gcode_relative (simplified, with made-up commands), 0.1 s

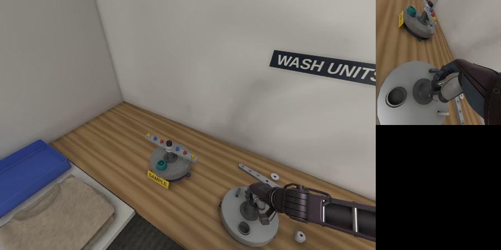R 478 -1 124, 0 0 -100, 68 74 0, 27, tips 13 17 104, 20 56 106, 5 57 106, -9 33 56, -18 33 50. Base. Camera 125 43 694, 66 40 -63, 52 -85 0

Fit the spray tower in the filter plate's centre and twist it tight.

G91 G1 X0.0 Y0.0 Z0.0 A0.0 B0.0 C0.0 S9.4
M100 (thumb) 1.1 6.0 -2.0
M100 (index) -1.1 -4.0 -1.2
M100 (middle) 0.0 -3.8 -1.3
